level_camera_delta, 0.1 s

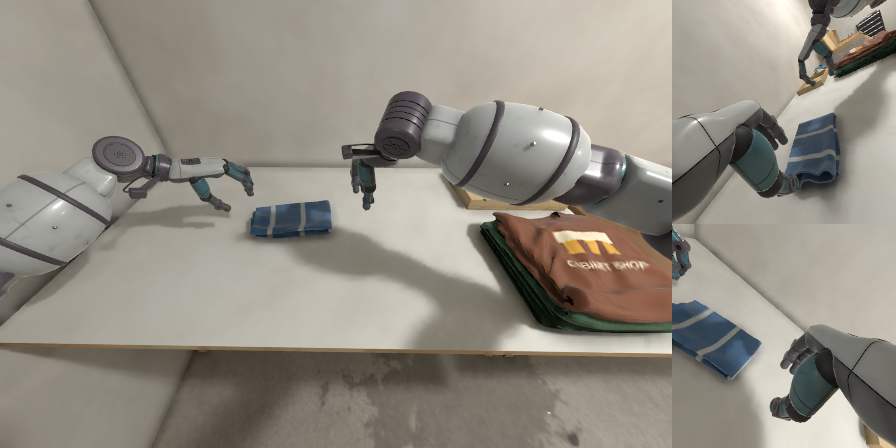R 73 361 521, 0 100 2, -19 -1 98, 55, tips 21 20 153, 29 96 154, 6 96 155. L -285 386 542, 35 92 20, -77 40 -49, 56, tips 21 -20 153, 30 -96 155, 6 -97 154. Base. Head 0 42. Camera 505, 0 67 74, 100 0 0

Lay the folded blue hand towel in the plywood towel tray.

R493502497501500500501t500500500i500500500m500500500 L500499495497488504501t500501500i500500500m500501500 B500500500 E501500
